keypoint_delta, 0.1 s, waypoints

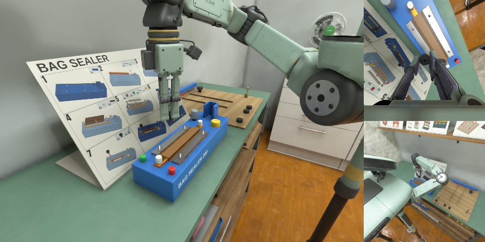R -35 173 410, 1 100 0, 41 0 -91, 22. Base. Camera 323, 0 45 89, 100 0 0

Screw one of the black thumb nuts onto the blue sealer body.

R482527458505499476493499519 B500500500
